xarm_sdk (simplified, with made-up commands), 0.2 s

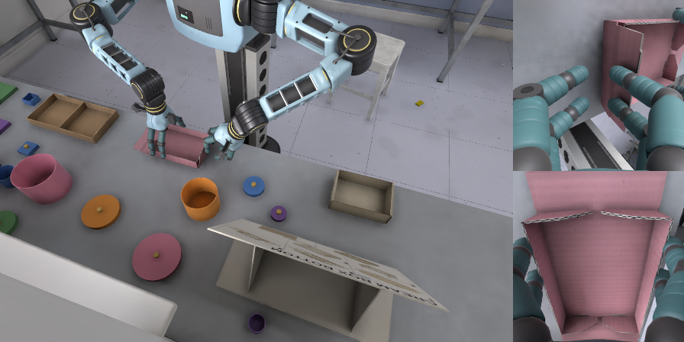R 417 77 31, 0 1 -100, -97 -24 0, 112, tips 19 -68 129, 19 67 130, -19 68 130, -19 -68 130. L 375 243 47, 15 -55 -82, 21 -79 57, 19, tips 19 18 131, 19 -17 131, -19 -18 131, -19 18 131. Base. Camera 790 680 781, -47 -32 -82, -56 83 -1
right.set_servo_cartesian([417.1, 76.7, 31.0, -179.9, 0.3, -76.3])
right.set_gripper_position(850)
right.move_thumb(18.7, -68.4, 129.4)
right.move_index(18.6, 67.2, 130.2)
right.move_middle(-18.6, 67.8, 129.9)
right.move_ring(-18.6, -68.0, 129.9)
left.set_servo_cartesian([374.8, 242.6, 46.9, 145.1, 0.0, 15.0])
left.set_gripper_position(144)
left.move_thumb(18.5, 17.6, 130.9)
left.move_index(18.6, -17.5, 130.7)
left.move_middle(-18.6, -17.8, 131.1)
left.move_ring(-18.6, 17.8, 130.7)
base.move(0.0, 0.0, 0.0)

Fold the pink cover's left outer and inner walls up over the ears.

right.set_servo_cartesian([417.3, 76.8, 28.1, -180.0, 0.1, -76.0])
right.set_gripper_position(792)
right.move_thumb(18.5, -57.3, 132.6)
right.move_index(18.6, 48.3, 135.6)
right.move_middle(-18.6, 49.8, 135.2)
right.move_ring(-18.6, -49.6, 135.6)
left.set_servo_cartesian([379.9, 224.1, 45.2, 145.0, 0.0, 15.0])
left.set_gripper_position(147)
left.move_thumb(18.5, 17.8, 131.0)
left.move_index(18.6, -17.8, 130.8)
left.move_middle(-18.6, -17.6, 130.7)
left.move_ring(-18.6, 18.4, 131.1)
